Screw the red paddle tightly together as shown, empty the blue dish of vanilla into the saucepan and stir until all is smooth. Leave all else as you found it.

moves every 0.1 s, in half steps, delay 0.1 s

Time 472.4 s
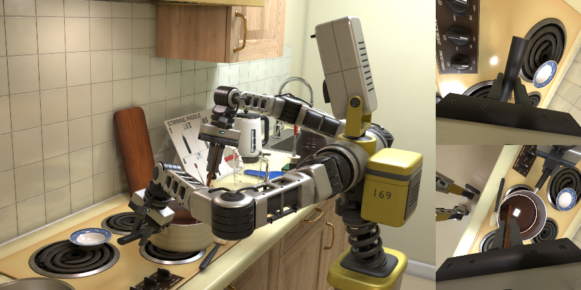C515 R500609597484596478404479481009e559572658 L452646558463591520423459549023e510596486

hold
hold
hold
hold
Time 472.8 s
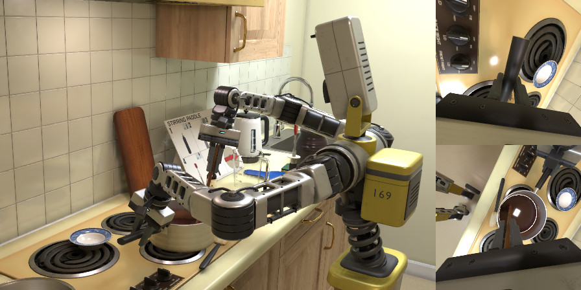C515 R500609597484596478404479481009e559572658 L452646558463591520423459549023e510596486

hold
hold
hold
hold
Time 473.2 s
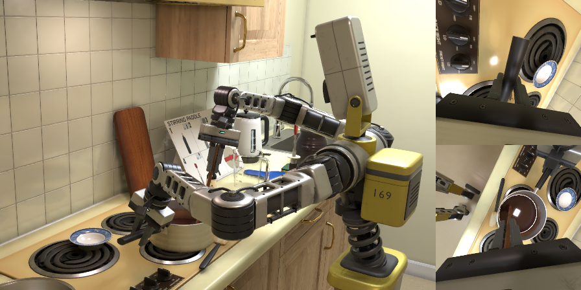C515 R500609597484596478404479481009e559572658 L452646558463591520423459549023e510596486

hold
hold
hold
hold
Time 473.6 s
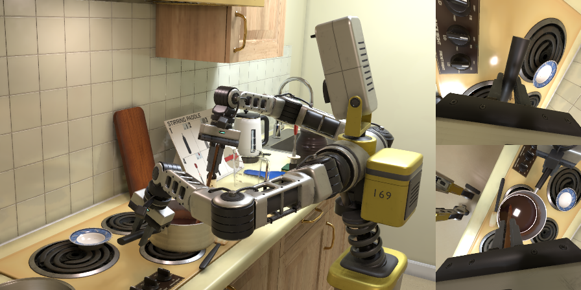C515 R500609597484596478404479481009e559572658 L452646558463591520423459549023e510596486

hold
hold
hold
R484502487499500504500
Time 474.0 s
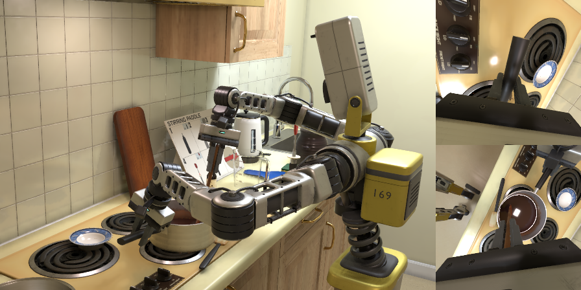C515 R500609597484596478404479481009e559572658 L452646558463591520423459549023e510596486

R464504477498500506500
R445506487499500508500
R435506507501500513500
R444504534505502510500
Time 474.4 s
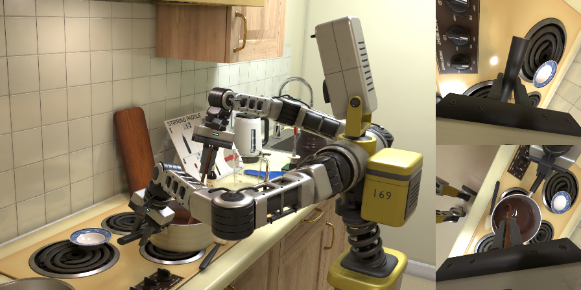C515 R491609595479595478405475481009e557573651 L452646558463591519423459549023e510596486

R464502555508504507500
R494500564512504502500
R525498561512502496500
R549494545508502490500
